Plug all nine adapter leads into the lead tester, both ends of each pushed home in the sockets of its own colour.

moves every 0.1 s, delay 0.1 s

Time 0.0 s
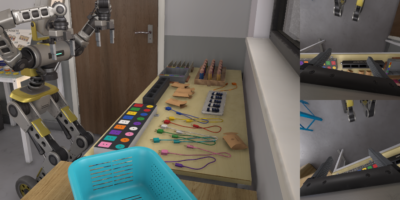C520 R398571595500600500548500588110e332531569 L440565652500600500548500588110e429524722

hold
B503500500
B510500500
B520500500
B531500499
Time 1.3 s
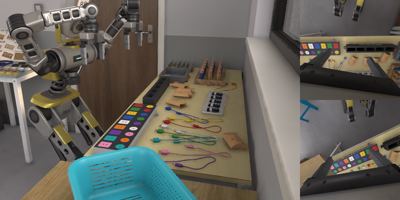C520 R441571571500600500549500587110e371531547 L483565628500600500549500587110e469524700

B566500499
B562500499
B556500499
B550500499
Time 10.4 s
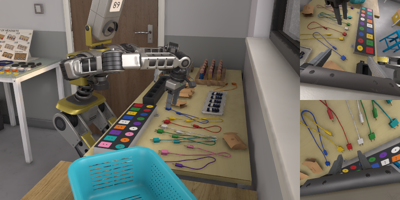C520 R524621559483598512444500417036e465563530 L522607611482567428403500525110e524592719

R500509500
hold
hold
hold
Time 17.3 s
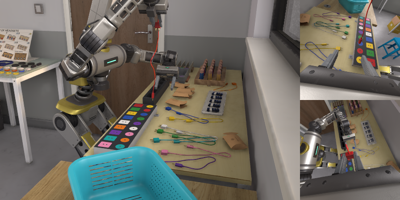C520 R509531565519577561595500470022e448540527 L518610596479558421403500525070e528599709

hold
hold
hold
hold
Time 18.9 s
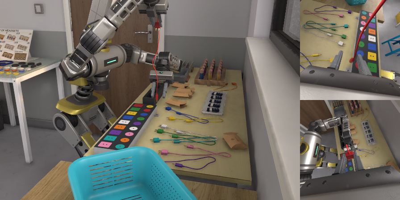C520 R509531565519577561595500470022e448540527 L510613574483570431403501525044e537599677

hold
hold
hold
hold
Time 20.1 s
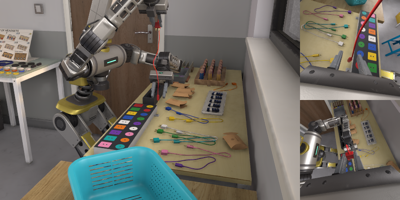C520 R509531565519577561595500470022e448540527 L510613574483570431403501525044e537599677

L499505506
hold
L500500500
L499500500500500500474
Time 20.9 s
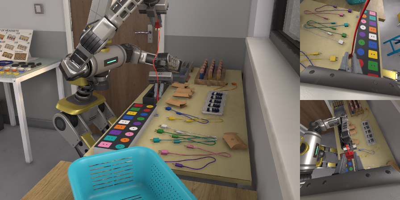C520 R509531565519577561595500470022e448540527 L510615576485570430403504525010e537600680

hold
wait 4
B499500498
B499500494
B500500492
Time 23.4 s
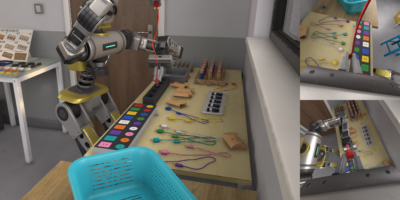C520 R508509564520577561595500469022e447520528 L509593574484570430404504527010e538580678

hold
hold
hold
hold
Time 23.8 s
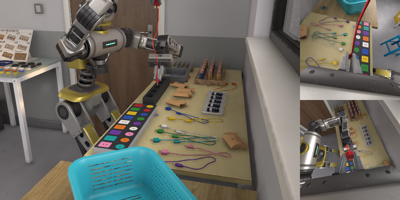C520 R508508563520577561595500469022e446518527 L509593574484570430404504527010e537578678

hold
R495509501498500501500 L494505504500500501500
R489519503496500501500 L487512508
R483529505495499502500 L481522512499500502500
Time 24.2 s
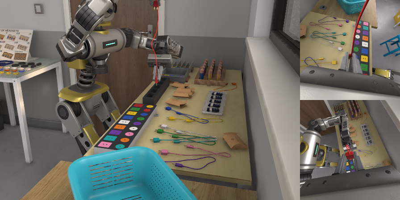C520 R506511564520578559595500469022e446519526 L507594575483570430404503526010e537578678

R478537506494499502500 L478530513499500503500
R476543507492499503500 L481537512499500503500
R474545507491499503500 L485539509
R474546507491499503500 L492536506
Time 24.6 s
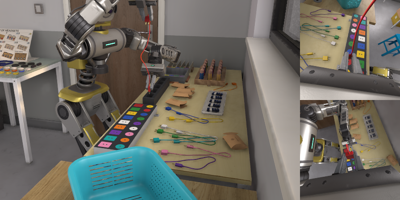C520 R497527567516584551595500470022e438526517 L499608580481568429404500526010e534586684

R474545507491499503500e480514486 L497529503
R474544507492499503500e481510489 L499521501
R475542507492499503500 L500513500
R479536506493499502500 L500507500
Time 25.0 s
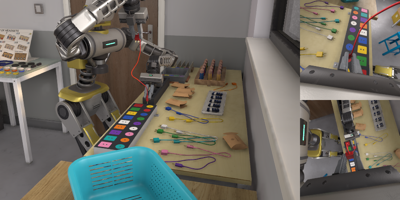C520 R486547570513591540596500471022e430532511 L497619582481568429404500527010e530592688

R484528505495499502500
R489519503496499502500
R493512502
R497505501499500500500
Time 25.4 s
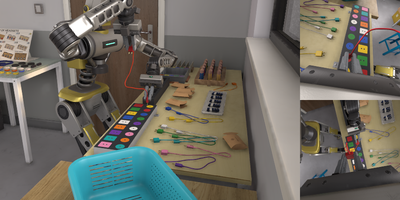C520 R480558572510594533596500472022e426536509 L497620581481568429404500527010e530593688

R499501500
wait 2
L501503498
L501507496
L500510496
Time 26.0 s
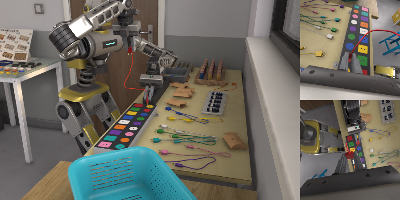C520 R479558572510594533596500472022e426536508 L497621581481568429404500527010e530593688

L499510497
L499509498
L499508498
L499506498
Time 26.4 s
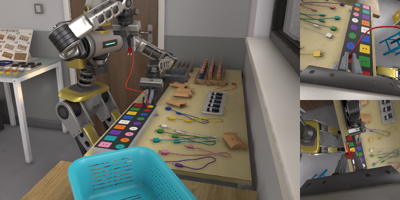C520 R479558572510594533596500472022e426536508 L497625580481568429404500527010e529595687

L499505499
L500505500
L501505500
hold
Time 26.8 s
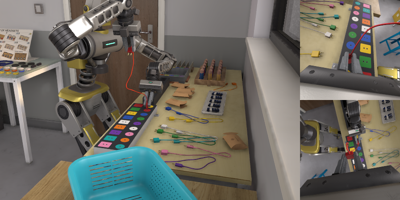C520 R479558572510594533596500472022e426536508 L497627579481568429404500527010e528596687

L501504501
hold
hold
L501506501501499500500
L501509502
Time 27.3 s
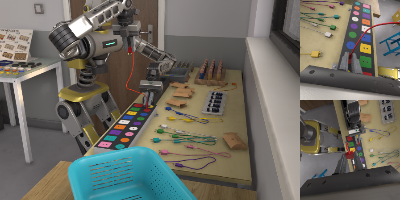C520 R479558572510594533596500472022e426536508 L497627579481567429404501527010e528597687

L501511502
L501513502
L501514502502500500500
L501516502
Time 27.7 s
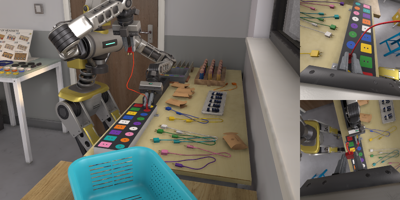C520 R479558572510594533596500472022e426536508 L497628579481566427403501526010e527597688

L501516502
hold
hold
L501517502
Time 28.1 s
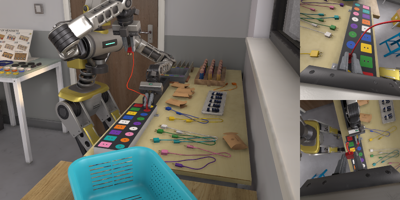C520 R479558572510594533596500472022e426536508 L497628579481565426404501527010e527598689

hold
L501518501
L501519501
L501519501
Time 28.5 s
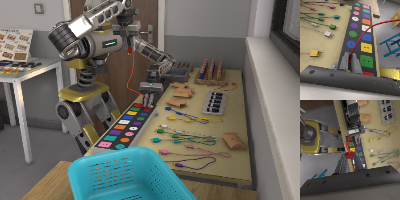C520 R479558572510594533596500472022e426536508 L497629579480565426404501527010e527598689

L501518502
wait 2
L501511501
L501505500
L501501500
L501498500e504495496
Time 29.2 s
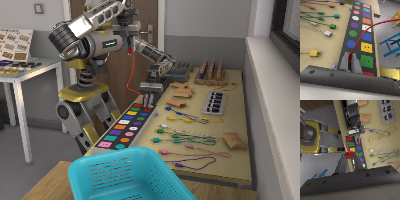C520 R479558572510594533596500472022e426536508 L497629579481566428404501526010e527598688

hold
L501497501
hold
hold
L501498501500500500511
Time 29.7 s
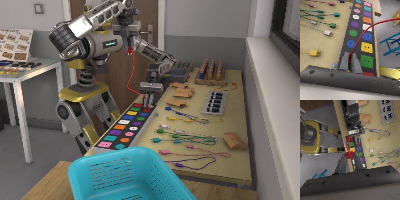C520 R479558572510594533596500472022e426536508 L497630579481568429404500526010e528597687

L501499501
hold
hold
hold
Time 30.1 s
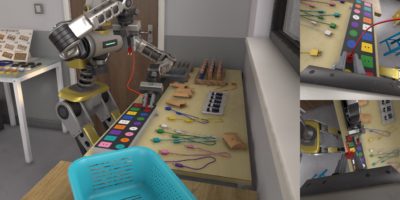C520 R479558572510594533596500472022e426536508 L497629579481568429403500526021e528597688

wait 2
R501503505 L501491506
R503506511 L503480513
R505509518 L506470522502500499500
R506511524499499500500 L508464530505500498500
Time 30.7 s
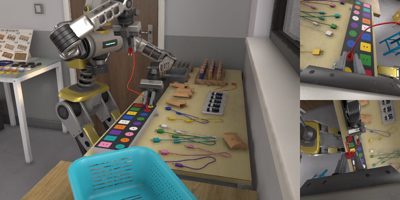C520 R480559574510594533596500472022e427536509 L498625582481568429403500526021e529594690

R508514530e522493510 L510463537510500497500
R510517536e527492514 L511464542513500497500
R512520542499500500500 L512465544515500497500
R512524546 L511467543516500496500
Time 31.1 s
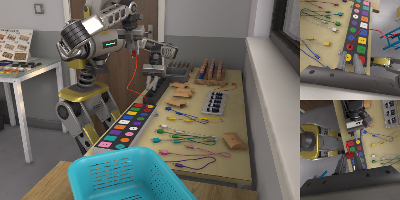C520 R483565586509594532596500473022e437533513 L502610597484577438403501526021e532581699

R512529546503499499500 L510471538514500496500
R511536540508499498500 L508476531512500497500
R507544523517500496500 L506483522509501499500
R502550505525500493500e476557469 L504489513506501499500
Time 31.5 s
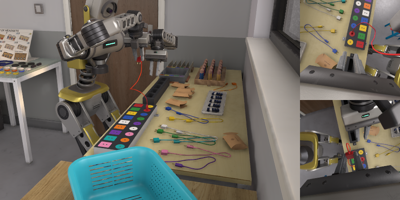C520 R488578605510593535596500474022e452535521 L506597613489588454403501526021e533569705

R497550487530500491500 L502495505
R493547477531500491500
R492547474528500493500
R493546476522500494500
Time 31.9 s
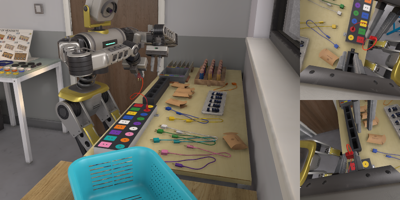C520 R488599603519570569597500474022e433563507 L507594617489591459404500527021e533566705

R496542482513500496500
R497535488506500498500
R498525494
R499516497
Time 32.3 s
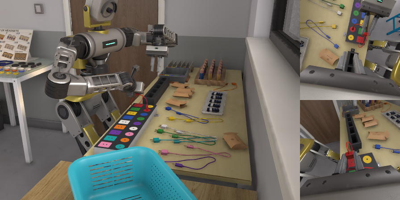C520 R486616595523551583596500473022e415579506 L507594617489591459404500527021e533566705

R499507499
R500502499
hold
hold
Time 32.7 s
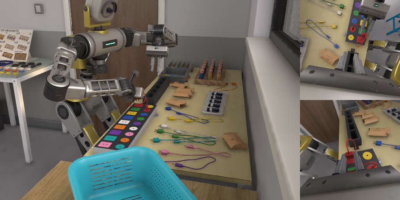C520 R485620594523551583596500474022e414581507 L507594617489591459404500527021e533566705

hold
R501503502
R502507504
R502510506
R501510506
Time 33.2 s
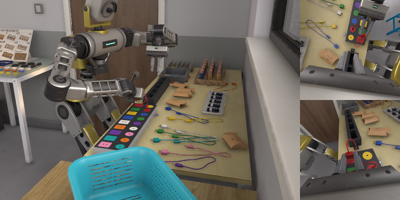C520 R486622594523551583596500474022e415581507 L507594617489591459404500527021e533566705

R501509505
R501508504
R501507502
R500505501
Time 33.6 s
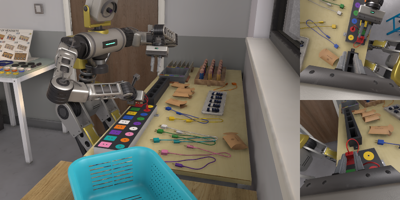C520 R486626597523551583596500474022e417584508 L507594617489591459404500527021e533566705

R500505501
R500506500500500500500
L500500500
hold
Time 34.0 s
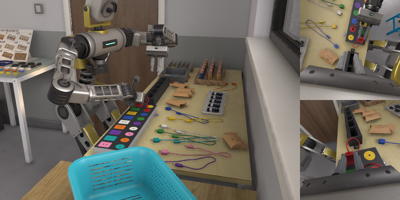C520 R486627597523550583597500474022e417585509 L507594617489591459404500527021e533566705

hold
R500506498
R500509497e501500500
R500512497e501501500
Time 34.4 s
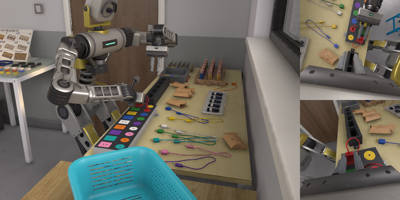C520 R486628597523550584597500474022e417585509 L507594617489591459404500527021e533566705

R500513497e501502501
R500516497e501503501
R500518497
R500518497
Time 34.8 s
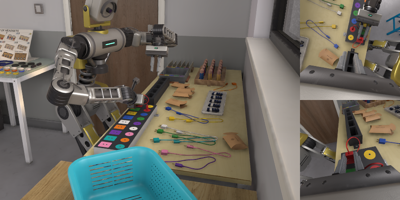C520 R486629597523548585597499474022e417586509 L507594617489591459404500527021e533566705

hold
hold
hold
R500509498
R500504499
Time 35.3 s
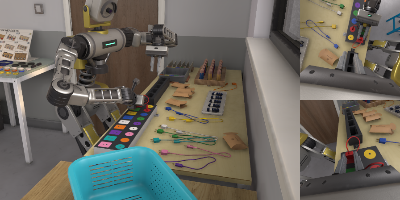C520 R486630597523547585597499474022e417587509 L507594617489591459404500527021e533567705

R501500499
R501498499
R500497499
hold
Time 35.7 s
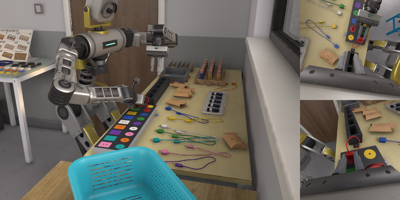C520 R486630597522551583597500474022e418585509 L507594617489591459404500527021e533567705

hold
R500498498500501500511
hold
hold
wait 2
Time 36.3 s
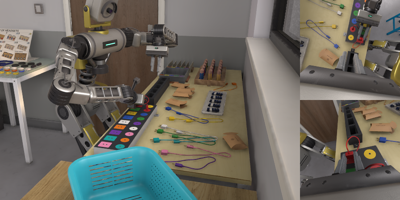C520 R486630597522551583597500474022e418585509 L507594617489591459404500527021e533567705

R500500499500500500500
hold
hold
hold
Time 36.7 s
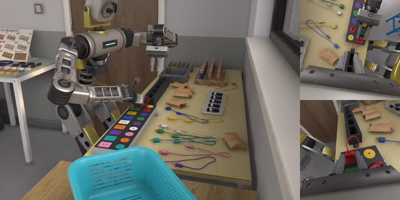C520 R486629597523551583596500474033e418585509 L507594617489591459404500527021e533567705

R499490494 L503504495502493500500
R498478485 L506507490505486499500e509498481
R502468473499500500500 L509511483508478499500e513496467
R510462464498500500527 L512514479510472499520
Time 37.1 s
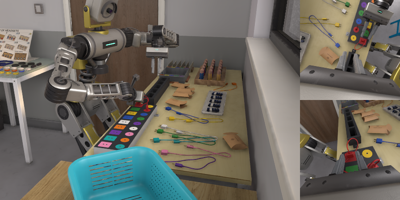C520 R486623592523551583596500474033e415583507 L509596614495593462401500513021e534566701

R521464457497500501500 L514517476512468501500
R530470454496500501500 L514518476512466502500
R535476451496499501500 L514518475512465504500
R536482450496499501500 L514517475511465505500
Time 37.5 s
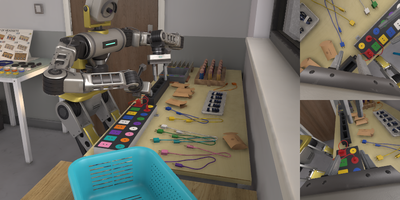C520 R496609574522555580596499474060e414575505 L515604604507598480406500466041e539566681

R538490448495500501500e527490502 L515518475510466506500
R538498448494500502500 L514518475509466507500
R537503449494500502500 L514518476508466509500
R535506451494500502500 L514517475507466510500
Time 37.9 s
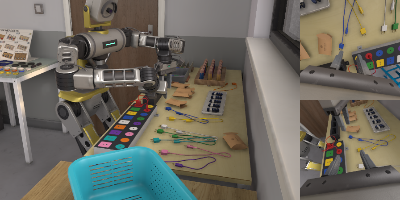C520 R511605551520561577597500475060e426571506 L521611593502600498435500424041e539568664

R529505458494501501500 L514518475506466511500
R523503467495501501500 L514518475504466511500
R516501477496501501500 L514517476502466511500
R511500485 L514516477501468511500
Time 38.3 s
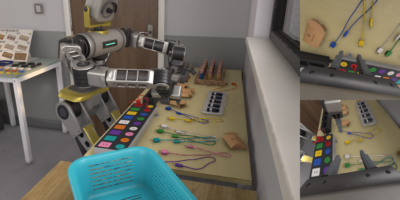C520 R523606535519567572597500474060e441569511 L527619582484599503480500402041e536573653

R505501493498501500500 L512514480500474509500
R502501498 L509511484499479507500
L506508490498485505500
L504505494499491503500
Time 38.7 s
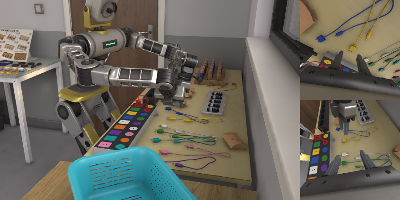C520 R525606532519568571596500474060e444568513 L531624575472596496517501402041e533576648

L502502497499496501500
hold
L501500500500500500500
hold
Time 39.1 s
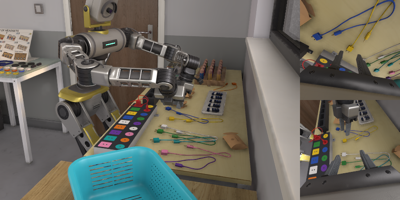C520 R525606532520568570596500473060e444568513 L532625573470595493523500403041e533578648

L500500500
hold
hold
L497505500499500505500
L495510499497500511500
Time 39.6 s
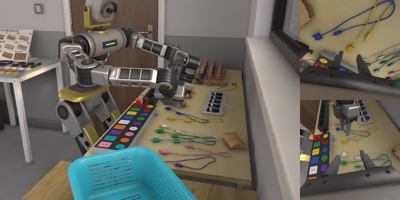C520 R525606532520568570596500473060e444568513 L532625573470595493523500403041e533577648

L493515499496500516500
L492516499496500518500
L491517499496500517500
L492517498496500515500
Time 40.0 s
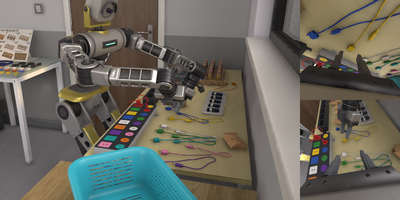C520 R525606532520568570596500473060e444568513 L529631573451586489523500403041e531583647

L493517499497500510500
L495516499499500505500
L497512499
L499508500
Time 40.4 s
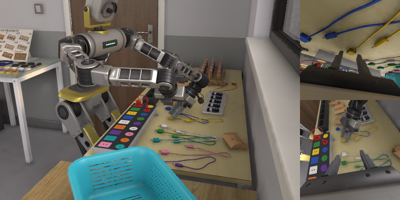C520 R525606532520568570596500473060e444568513 L526638573438577485523500403041e527588644

hold
L500501500
hold
hold
L500500500500500500460
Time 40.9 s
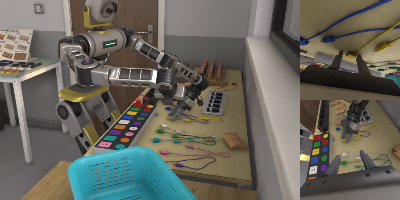C520 R525606532520568570596500473060e444568513 L526640573438577486523500403041e527588644

L500500500500500500460
L500500500500500500466
hold
hold
hold
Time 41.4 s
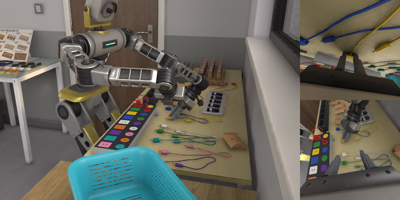C520 R525606532520568570596500473060e444568513 L526640572438577486523500403022e527588644

R500500500500500500510 L500488500500501500500
L501474499500503498500
L504461499500511492500
L507453499500519487500
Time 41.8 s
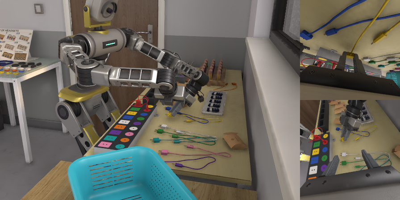C520 R525606532520568570596500473070e444568513 L526633572439578488519499402022e528586644

L509447498499526483500
L511445499497529480500
L513444499495530480500e502453491
Re500500500 L514444499494530481500e502447496
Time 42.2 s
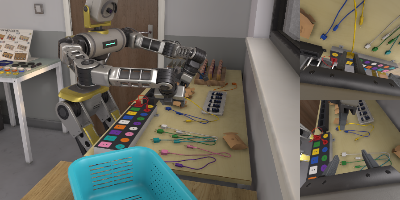C520 R525606532520568570596500473070e444568513 L530610572461592505480496402022e530570638

R500500502 L514444500492531482500e502448502
R501501504501500500500 L514444501490531483500e502453510
R502501506502500500500 L514443503488531485500e502459516
R502503508502500499500 L512443504487531486500
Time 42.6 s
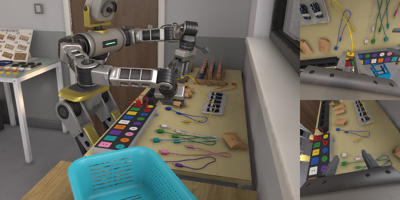C520 R525606533520568571596500473070e444568513 L537586572489599503437496422022e531549639

R502503509502500499500 L510442505485531488500
R502502509502500499500 L509441506484531490500
R503503510503500500500 L508443507484531491500
R503503510503500500500 L507444508483531492500
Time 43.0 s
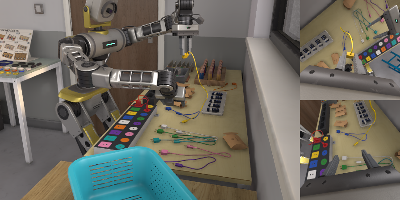C520 R526607537520565573596500473070e444570513 L541561574504598482409496460022e532536649

R502502509502500499500 L505446508483530495500
R502502509502500499500 L503450506484529497500
R503503509502500499500 L500460504487524498500
R503503510502500499500 L498469503490518499500
